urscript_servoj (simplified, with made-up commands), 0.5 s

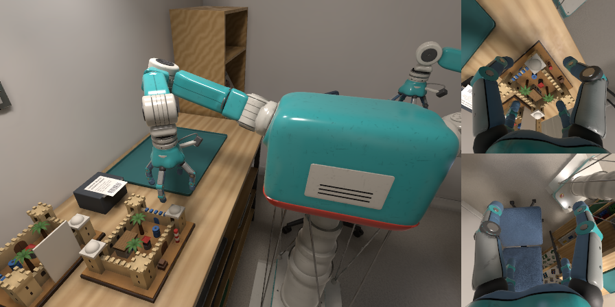R joints 95 75 -60 125 115 -98 -15, 344 -240 260, 0 0 -100, 0 100 0, 126, tips 0 -73 123, 72 0 123, 0 72 123, -72 0 123. L joints 69 102 105 127 71 89 61, -206 443 198, 0 -1 -100, 8 -100 1, 100, tips 0 57 123, 56 0 123, 0 -57 123, -57 0 123. Torso joints 372. Base. Camera -661 158 632, 81 22 -54, 27 -96 1
right: servoj([1.6536, 1.3059, -1.0451, 2.1863, 2.0135, -1.7138, -0.2666])
right: rq_move(0)
right: set_thumb([0.000, -0.073, 0.123])
right: set_index([0.072, 0.000, 0.123])
right: set_middle([0.000, 0.072, 0.123])
right: set_ring([-0.072, 0.000, 0.123])
left: servoj([1.1959, 1.7888, 1.8330, 2.2228, 1.2413, 1.5535, 1.0704])
left: rq_move(53)
left: set_thumb([0.000, 0.057, 0.123])
left: set_index([0.056, 0.000, 0.123])
left: set_middle([0.000, -0.057, 0.123])
left: set_ring([-0.057, 0.000, 0.123])
set_torso([0.372])
set_base([0.000, 0.000, 0.0000])

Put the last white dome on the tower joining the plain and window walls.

halt
